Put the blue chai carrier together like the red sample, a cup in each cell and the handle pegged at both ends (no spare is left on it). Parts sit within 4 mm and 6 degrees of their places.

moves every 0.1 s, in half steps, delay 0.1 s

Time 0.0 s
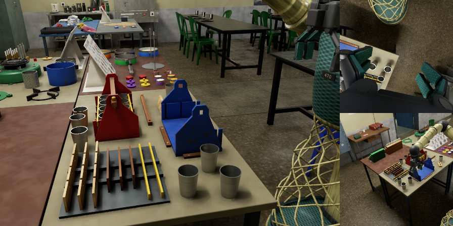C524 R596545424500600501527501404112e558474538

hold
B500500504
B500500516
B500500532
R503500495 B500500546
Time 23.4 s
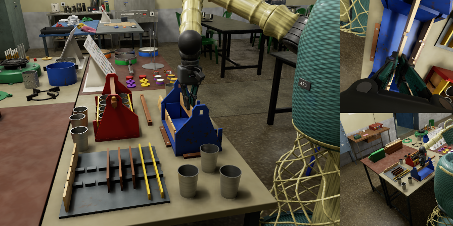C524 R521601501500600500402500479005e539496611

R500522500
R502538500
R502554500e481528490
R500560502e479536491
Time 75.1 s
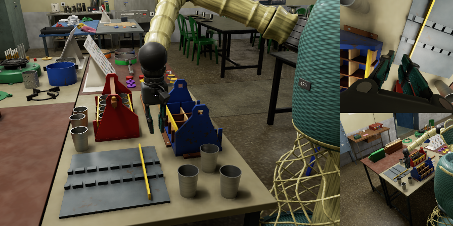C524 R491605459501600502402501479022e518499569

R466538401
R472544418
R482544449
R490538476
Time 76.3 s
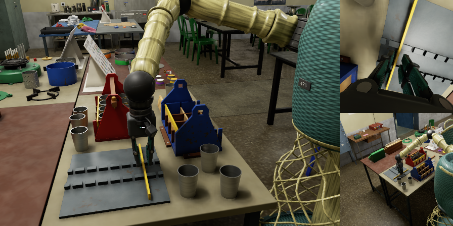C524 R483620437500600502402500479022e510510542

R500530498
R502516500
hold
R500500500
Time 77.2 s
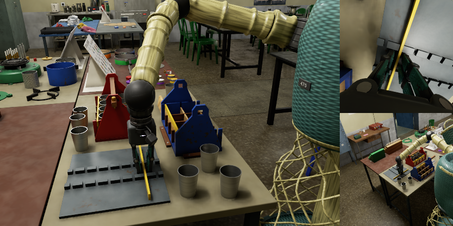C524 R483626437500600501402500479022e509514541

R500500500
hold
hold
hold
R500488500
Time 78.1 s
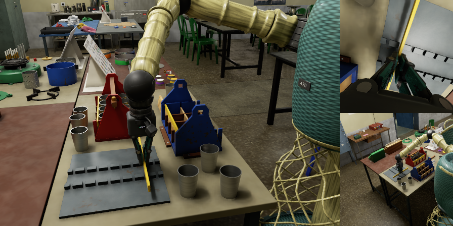C524 R483616437499600501402500479005e510510542

R512384516
R521384526
R532388538
R546400553
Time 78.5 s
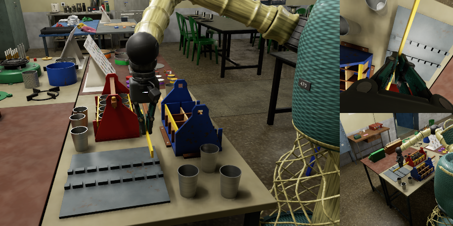C524 R487591442499600501402499479005e515497550

R555414567
R562434580
R571452588
R576470593
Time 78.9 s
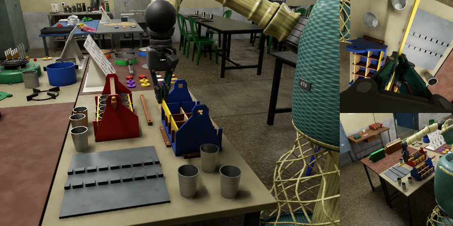C524 R499574457499600501402499479005e524485568

R577486597
R577500597
R577512597
R576524595
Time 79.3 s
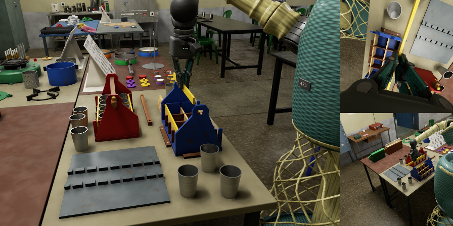C524 R516572478499600501402499479005e534482590

R575536591
R570556584
R559576574e522550567
R546590555e505556546
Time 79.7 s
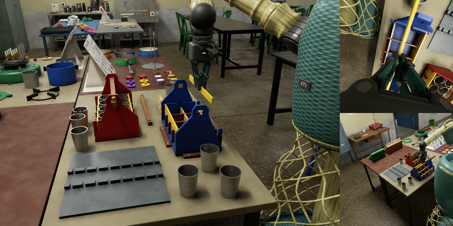C524 R532581497499600501402499479005e544487610

R531596536
R517584519
R508560506
R502534501
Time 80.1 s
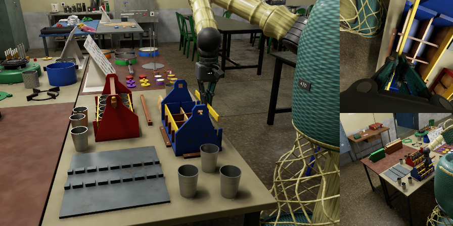C524 R538601505500600502402500479005e543498616

hold
hold
hold
hold
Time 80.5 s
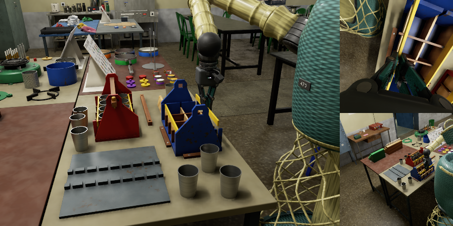C524 R538603505500600502402500479005e541500615

hold
hold
R500500498
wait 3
R502508500
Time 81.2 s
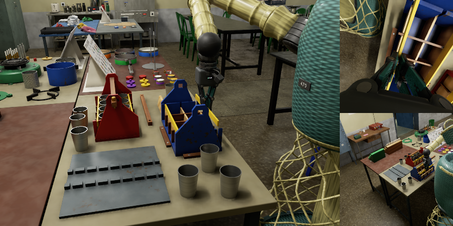C524 R538603505500600502402500479005e541500615

R504518501
R504516499
R500508500
R498502499
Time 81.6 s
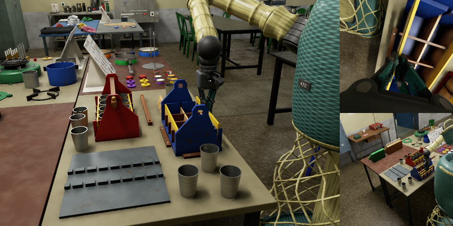C524 R538606505500600502402500479005e540501614

R496504499
R496502499
R496502499
R498512499500500500500
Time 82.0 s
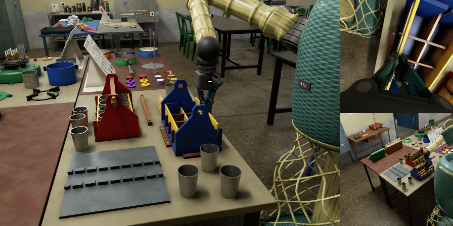C524 R538607505500600502402500479005e540501614

R500522500
R500526500
R502522500
hold
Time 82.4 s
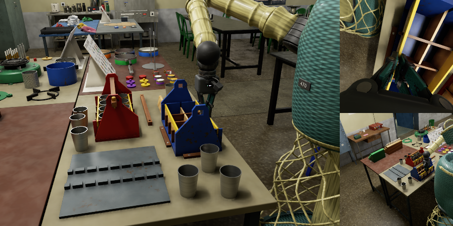C524 R538612505500600502402500479005e538503613

R501502498
hold
R500500500
R500500500500500500540
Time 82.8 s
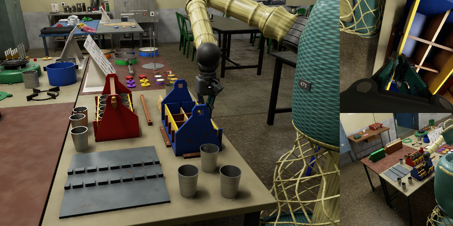C524 R538612505500600502402500479005e538503613

R500500500500500500540
R500500500500500500540
R500500498500500500533
hold
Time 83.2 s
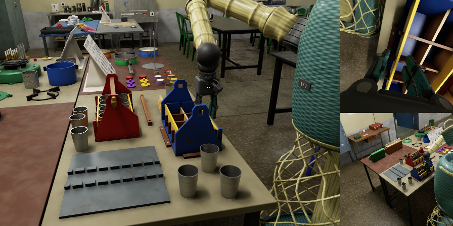C524 R538612505500600502402500479051e538503613

hold
R502496500
R502478500
R500452498e518484514
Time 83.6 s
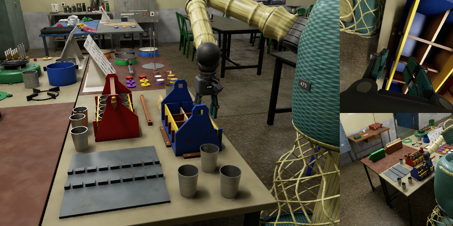C524 R538612505500600502402500479050e538503613

R500420492e524472515
R500400484
R498394457
R497402429
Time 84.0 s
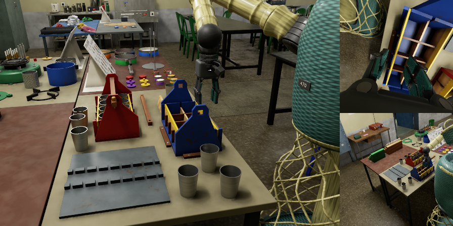C524 R538593502500600501402500479050e543496615

R497424402
R495450384
R494474374
R495490369e450476368
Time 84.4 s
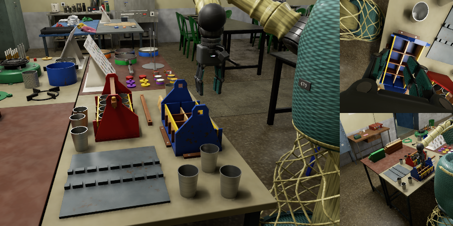C524 R536578480500600502402500479050e538482596

R495500368
R494510372
R495538384
R497570404
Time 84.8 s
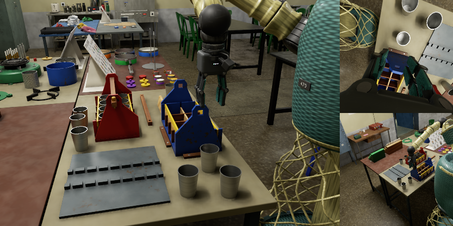C524 R535579452500600503402501479050e528478566

R497594445
R500602482
R501582498496500501500
R500556502
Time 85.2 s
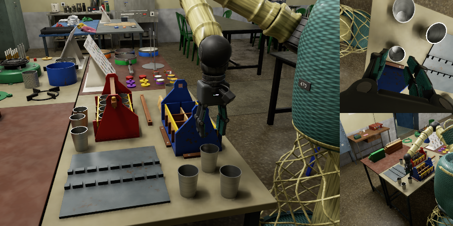C524 R535599442500600502402501479050e520485548

R502528500
R502510500
hold
hold
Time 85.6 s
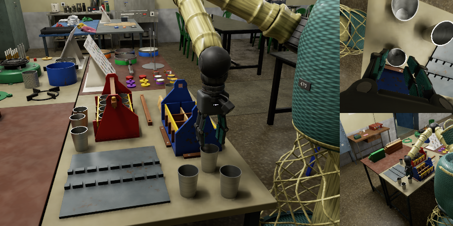C524 R535604442500600501402500479050e518489546

hold
hold
R500508500500500500522
R500518500500502500500
R498526500
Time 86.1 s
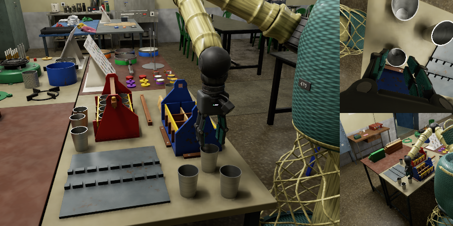C524 R535605442500600501402500479053e518489546

R498528500
R500526500
R502522500
R500512500
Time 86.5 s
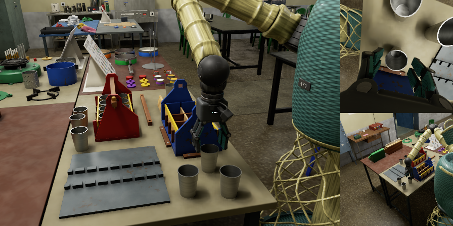C524 R534611442500600501402500480072e517492544

hold
hold
hold
R502500500500502500477
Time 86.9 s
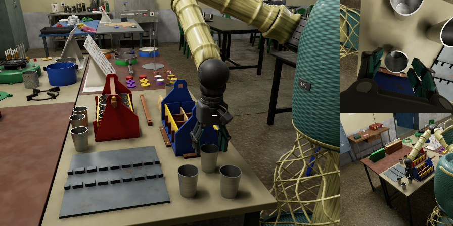C524 R534612442500600501402500480072e516493544

hold
hold
hold
R500496500
R500478500500500500494
